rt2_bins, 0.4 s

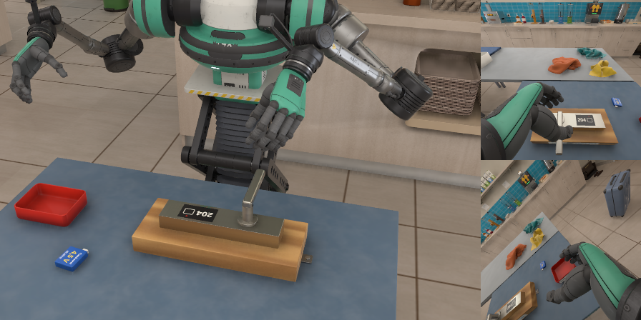R 394 -355 244, 48 79 -37, 76 -59 -27, 78, tips 15 1 125, 21 94 126, 4 95 125, -12 96 122, -28 96 107. L 497 166 249, 20 -55 -81, -95 -32 -1, 54, tips 15 -12 125, 21 -81 126, 4 -82 125, -12 -82 122, -27 -85 109. Base. Camera 1385 382 752, -82 -22 -53, -27 96 1

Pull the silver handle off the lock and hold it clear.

0 144 183 115 119 124 163 43 128 124 127 128 127 128 128 128 128 128 128 128 128 128 128 136 130 120 176 126 60 143 128 127 128 128 130 128 128 131 128 128 130 128 128 131 128 128 128 128
